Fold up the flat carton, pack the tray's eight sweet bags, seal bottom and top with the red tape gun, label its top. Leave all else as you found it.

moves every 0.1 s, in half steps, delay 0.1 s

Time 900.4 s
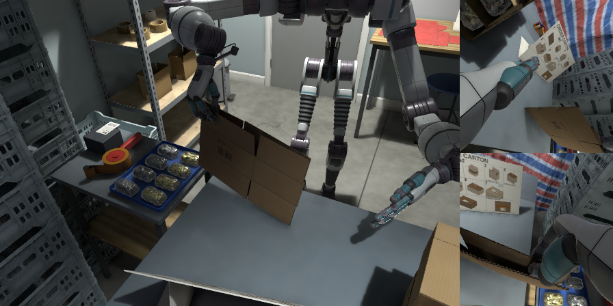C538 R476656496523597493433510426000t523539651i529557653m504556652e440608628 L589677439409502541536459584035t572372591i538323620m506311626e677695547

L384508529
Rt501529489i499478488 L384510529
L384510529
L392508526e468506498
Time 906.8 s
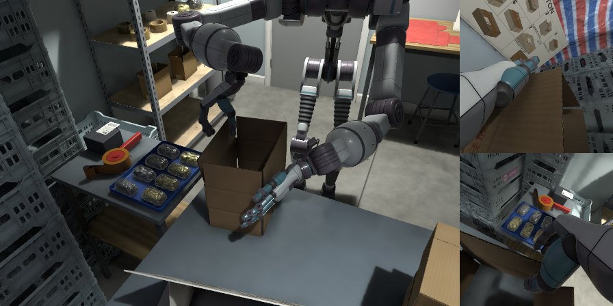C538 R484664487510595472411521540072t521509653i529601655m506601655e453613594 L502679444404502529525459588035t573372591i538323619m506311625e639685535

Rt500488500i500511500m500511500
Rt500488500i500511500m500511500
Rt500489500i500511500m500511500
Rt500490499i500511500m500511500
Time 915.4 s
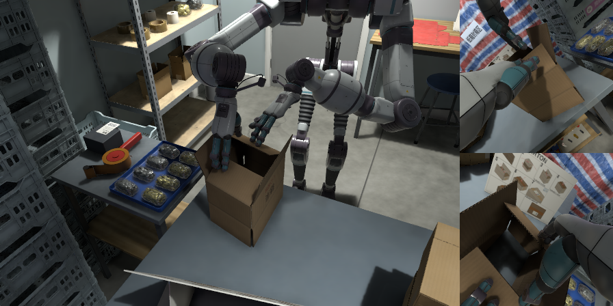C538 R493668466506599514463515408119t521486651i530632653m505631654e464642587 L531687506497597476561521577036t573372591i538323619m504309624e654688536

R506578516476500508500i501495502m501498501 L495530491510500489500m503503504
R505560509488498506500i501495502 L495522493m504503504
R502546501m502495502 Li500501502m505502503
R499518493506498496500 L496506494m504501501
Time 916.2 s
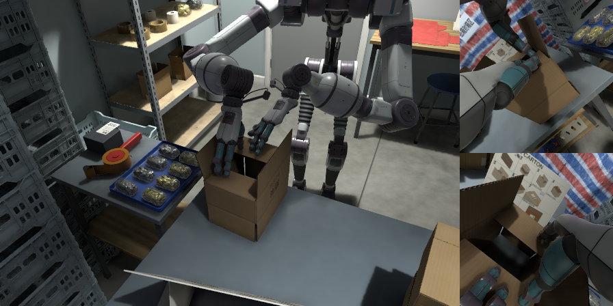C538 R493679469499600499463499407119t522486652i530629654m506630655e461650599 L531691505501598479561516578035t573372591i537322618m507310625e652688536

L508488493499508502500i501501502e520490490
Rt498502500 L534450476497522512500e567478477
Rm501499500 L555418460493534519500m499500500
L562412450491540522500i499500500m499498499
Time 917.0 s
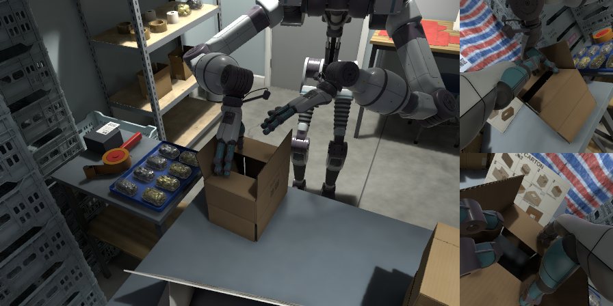C538 R494679469500600499463499407119t521487651i530629654m507630654e461650599 L545671485469593480585536539034t573372591i537323619m506311626e686675529

Rm500499500 L518502398503540521500
Rt500505501 L514510402503538521500
Rt501504501 L512518406501536521500
L506530432501524516500
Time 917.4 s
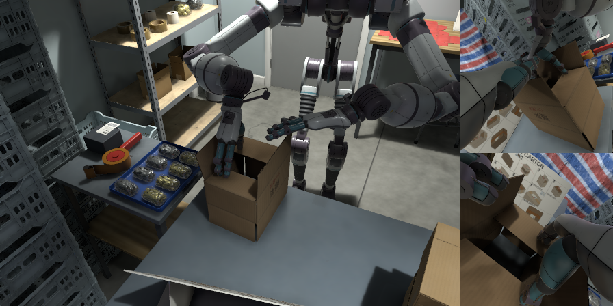C538 R494679469500600499463499407119t521488651i530629654m506630654e461650599 L547672465453588493587548514035t573372591i537323619m506311626e689668525

L498546472503510512500
Rm499500501 L483540503
L470518517
L458506522499498497500t499501501
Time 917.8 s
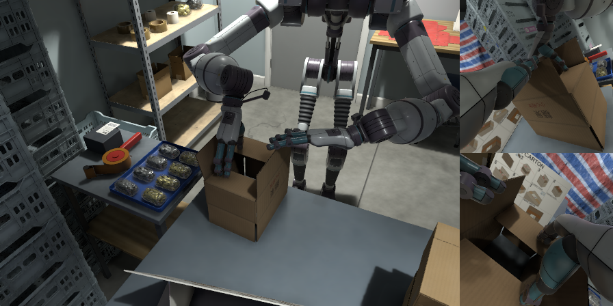C538 R494679469500600500463499407119t521489652i530629654m506630655e461650599 L544678463447585497584553510034t573371590i537323619m506311626e685673526

L453510524498498495500t499501502
Rt502502501 L452516526496500485500
L454522527492500474500t500501502
Rm501500500 L481498511491500473500
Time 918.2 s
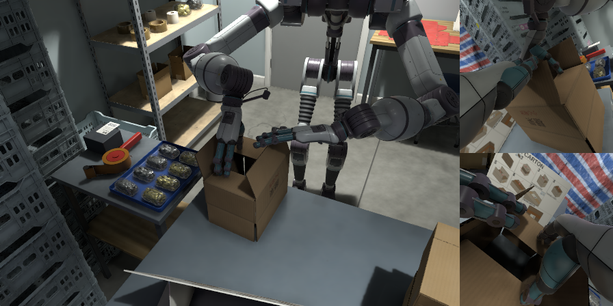C538 R494679469500600500463499407119t521490652i530629654m505630655e461650599 L535680469455589495589545509034t571371591i537323619m506311626e678670524

Rt503502501 L521458488492500476500t501502503
Rt502502500m501500500 L554442471493498477500e528432465
Rt502502500 L571454463493496477500
L573478464493498477500t501500499
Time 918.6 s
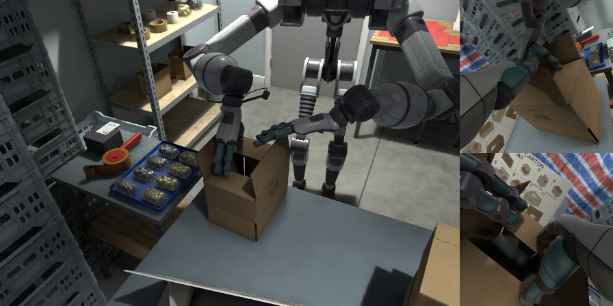C538 R494679469500600500463500407119t522490652i530629654m506630654e460650599 L545672463471595489595530509036t572373593i537323619m506311626e683658517

L562500468494498480500
Rt501502501 L527518484496498485500t500499499
Rt501503501 L488530506i500501501
Rm499500500 L465546518i500501502m500502503
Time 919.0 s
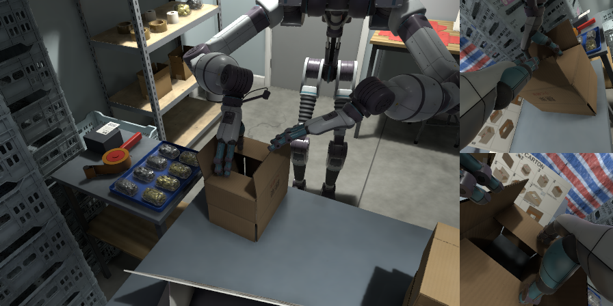C538 R494679469500600499463499407119t523491652i530629654m507631654e461650599 L552672460479597485597522508039t573372592i537320616m506306620e686655516

L456556521t500500499i500502503m500503504
Rt500501500 L458566518502500492500t501500499i500505507
L466574515t500500499i500505507
Rt498501500m499499501 L478582509m499508511
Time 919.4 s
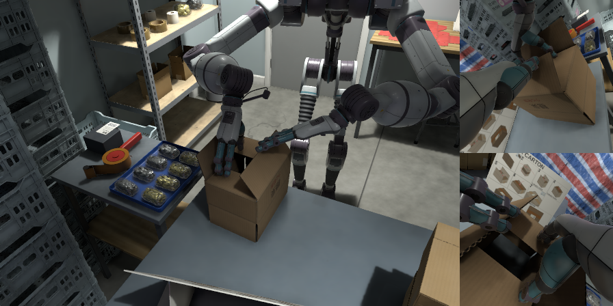C538 R494679469500600499463499407118t524492652i530629654m506631654e461650599 L543682465477596485597524507042t573372591i538317612m507303616e681661518

L490580502t499500500i499508510m499509512e486516506
L498558499i499509511m499510512e494506504
Rt497500500 L502530496i498509510m499511513
Rm499499500 Li498507508m499510511
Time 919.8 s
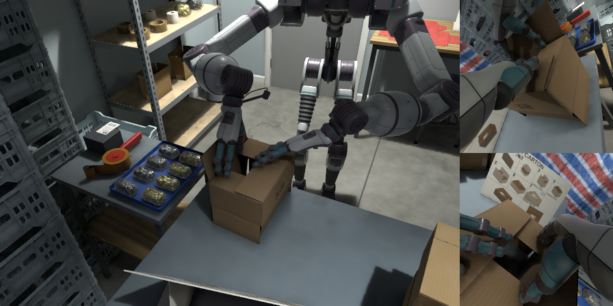C538 R494679469500600499463499407118t523491652i530629654m505631655e461650599 L542692466480597485597521507035t572372591i539323619m506310626e679664520

Li498506506
Rt497500500m500498500
R501494498503502499500
R508448497502510501500 Li499504504m499506506
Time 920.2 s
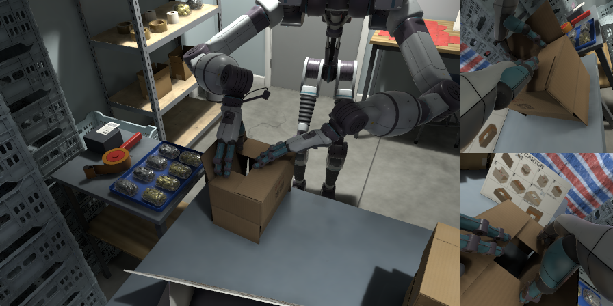C538 R494678469500600500463500407118t522492653i530629654m505631654e461650598 L542692466479597485597522507034t572372591i538324621m506312628e679664520

R517404497500518500500e504462464 Lm499505506
R519386498500520500500t501496500 L503510499m499505505
R507398503498520495500t501495500m500501500 Li499503504
R479432516490516480500 Lm500505505
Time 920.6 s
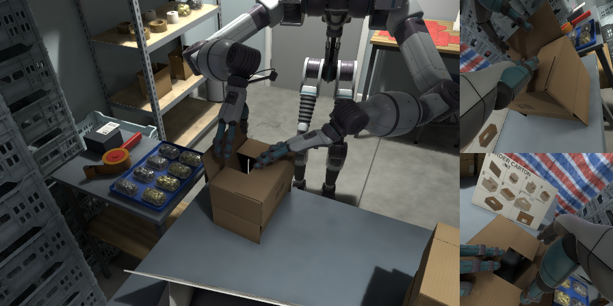C538 R497657469502600499450500414119t521488652i530629654m505629655e462642591 L542692466479597485597522508033t572372591i537325621m506312628e680664520

R452464530479512465500 Li499502502m500504504
R431490542472510458500t500499500e453526613 Li499502502m500503503
R432510540473508458500e456528619
R455536525481504471500 Li499501502m500503503
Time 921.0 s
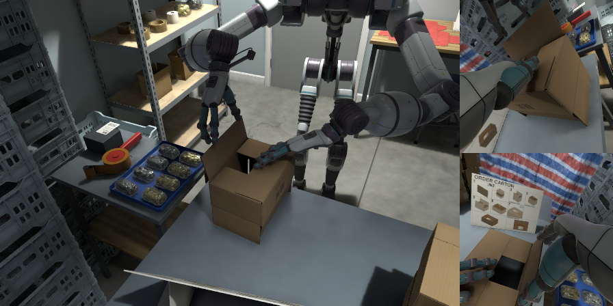C538 R486653476528594480443500418119t521486652i530629654m505630655e453646611 L542692466479597485597522507034t572372591i537324621m506312627e680664520

R488552506490502484500 Lm500503503
R519544485495500493500 Li500502502
R539542474 Li500501501m501503503
R551546469496498505500t497503501 Li501499499m501502502
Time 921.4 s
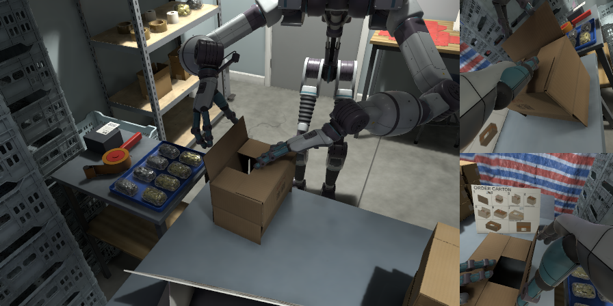C538 R488657475537590476443502418119t527483651i530629654m505630655e454651614 L543692466479597485597522508034t572372591i536324621m505312628e680664520

R552554465494498508500t493504501 Li501501501m502501502
R549562468494496508500t487505501 Li501501500m502502502
R543544470493496505500t496505501 L500504496i501502501
R545542471495496506500e520522481 L507492490501504494500i501502502m501502502
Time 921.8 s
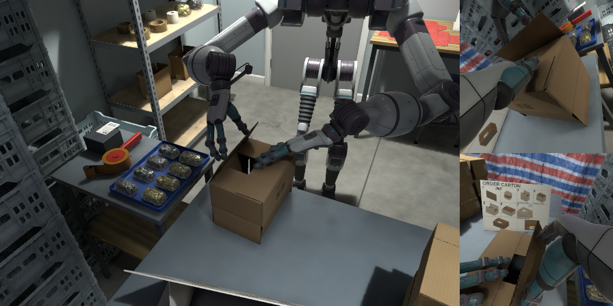C538 R497666469536590477446500416119t518484651i530629654m505630655e459656609 L542692466479597485597522508035t572372591i537323619m506311626e680664520

R544548472495498506500t500505502e521522484 L513484486503508495500
R532556480493498505500t501505502 L514484485i501502502
R519556487490498506500t502506502 L505492494
R509538495t501505502 L479496512i500501501
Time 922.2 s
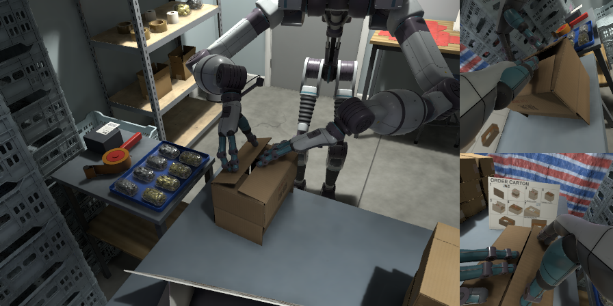C538 R504675465533591474448494415119t520485651i530630654m505631654e462661607 L545689463480597487598520505033t572372591i537326622m507312628e680661518

Rt501505502 L458502522m500499499
R502514496t502504501 L468524516
Rt503504501m501498500 L487536505i500499499m500499499
L500526500
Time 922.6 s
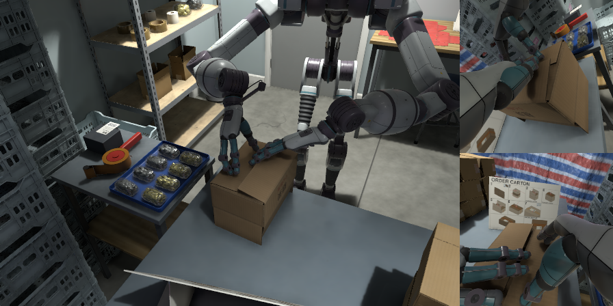C538 R504676465533591473448493415119t520487652i530630654m506631654e462662608 L539692467480597487598520505035t572372591i538324620m507310625e676663519

Rt502504501
Rt502503501 L501510498t502501500m499502502
Li500500501m499503503
Rm499499501 Lt503501501m499503504
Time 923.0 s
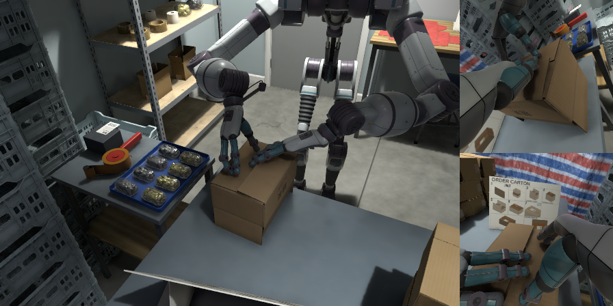C538 R504677465533591473448494415119t522487652i530630654m507630654e462662608 L539692467480597487598521505037t572372591i538322618m507309624e677664519

Lt504501501
Rt501502500 Lt501500501i499500500m499503504
Lt498499501i500501501
Rt501501500m499500500 Lt498500500i500501501
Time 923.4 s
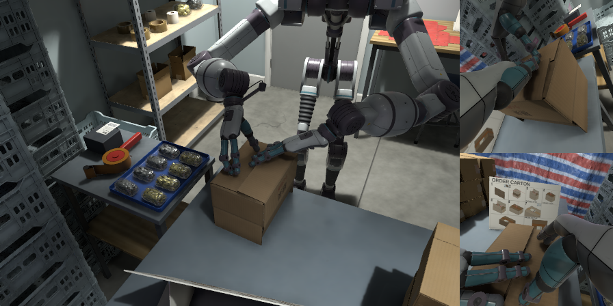C538 R504676465532591473448493415119t522488652i530630654m506630655e462662608 L539692467480597487598521505037t574373592i537321618m506309624e677664519

Rt500501500 Lt497499500i500501500
Rt500502500 Lt499500500m499504504
Rt500504500 Lt499500501i500502502
Rt500504501 Li500503503m499504505
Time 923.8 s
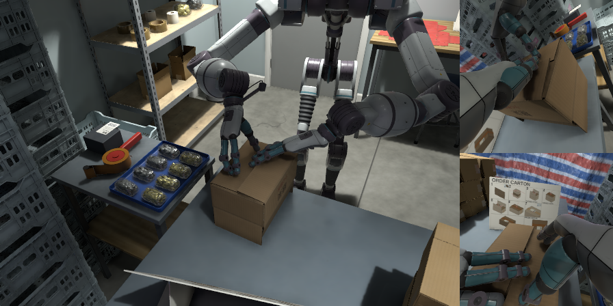C538 R504676465533591473448493415119t523489651i530630654m506630655e462662608 L539692467480597487598521505036t572372592i537322618m506310624e677664519

Lm500504505
Li500503503
hold
Rt499503500 Lm500504505
Lt499499500m500505505
Rt498503500 Li501502503m500504504
hold
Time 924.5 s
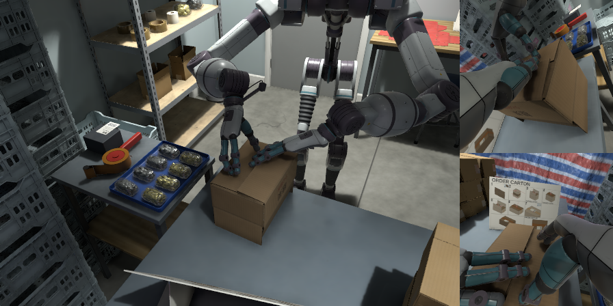C538 R504676465533591473448493415119t523489651i530630654m506630654e462662608 L539692467479597487598521505035t573372592i537323619m506310625e677664519

Lt498499500m500504505
Lt499500500i500502503
Rt498503501 Lm500505505
Lt498499500
